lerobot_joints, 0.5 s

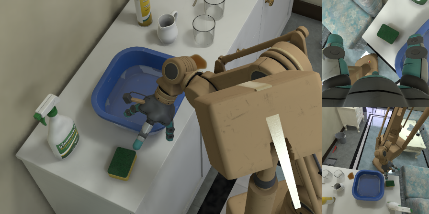R joints -26 27 143 37 86 62, 406 331 198, -21 57 -79, 73 -44 -52, 133, tips 0 -80 120, 70 40 120, -70 40 120. Torso joints 120. Camera -374 420 1509, 54 -10 -84, -29 -95 -8
{"j1.pos": -26.1, "j2.pos": 27.4, "j3.pos": 143.1, "j4.pos": 37.4, "j5.pos": 86.5, "j6.pos": 62.3, "grip.pos": 100, "thumb_x.pos": 0.0, "thumb_y.pos": -80.4, "thumb_z.pos": 119.6, "index_x.pos": 69.6, "index_y.pos": 40.2, "index_z.pos": 119.6, "middle_x.pos": -69.5, "middle_y.pos": 40.2, "middle_z.pos": 119.6, "t1.pos": 119.9}

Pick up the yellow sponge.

{"j1.pos": -37.2, "j2.pos": 43.6, "j3.pos": 137.1, "j4.pos": 25.9, "j5.pos": 95.5, "j6.pos": 73.6, "grip.pos": 100, "thumb_x.pos": 0.0, "thumb_y.pos": -80.3, "thumb_z.pos": 119.6, "index_x.pos": 69.5, "index_y.pos": 40.1, "index_z.pos": 119.6, "middle_x.pos": -69.5, "middle_y.pos": 40.1, "middle_z.pos": 119.6, "t1.pos": 119.9}
